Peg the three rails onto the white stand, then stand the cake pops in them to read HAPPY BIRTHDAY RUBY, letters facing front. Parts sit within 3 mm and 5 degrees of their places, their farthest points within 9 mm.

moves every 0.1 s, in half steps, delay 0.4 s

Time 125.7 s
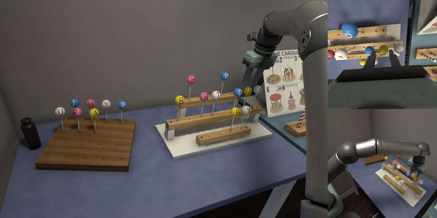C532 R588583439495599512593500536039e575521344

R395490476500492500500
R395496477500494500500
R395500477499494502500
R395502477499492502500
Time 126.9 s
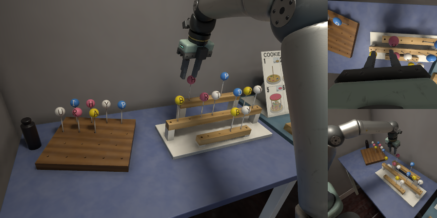C532 R523575424490599512587503549039e551509330

R397514477499492502500
R397518479500492500500
R397518479500492500500
R397518479499494502500
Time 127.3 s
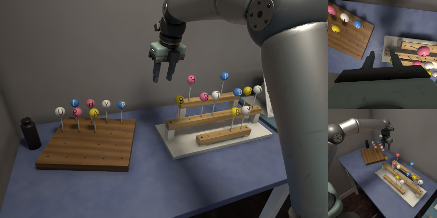C532 R500578419488599511584504554046e543510330

R398522480501494503500
R398526480501494503500
R400532481499494502500
R409542486499494502500
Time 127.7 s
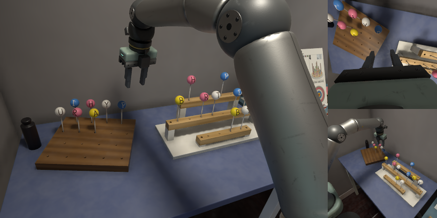C532 R477582415487599510580504559046e533515332

R423550489
R445552493502498501500
R470550501
R490538503
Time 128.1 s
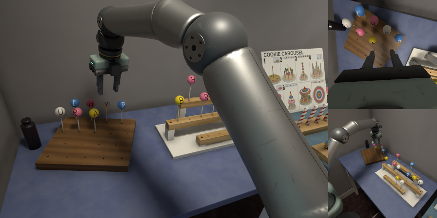C532 R455588410486599509578505563046e521523334

hold
R500502500
hold
hold
